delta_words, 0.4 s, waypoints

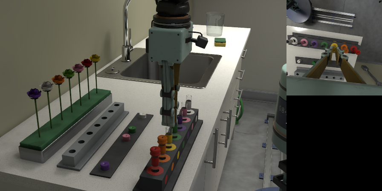R 69 417 883, 0 100 0, -33 0 -95, 12. Base. Camera 562, 0 38 93, 100 0 0

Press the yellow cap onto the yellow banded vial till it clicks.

R down 2 tipaway 0 close 5 B500500500
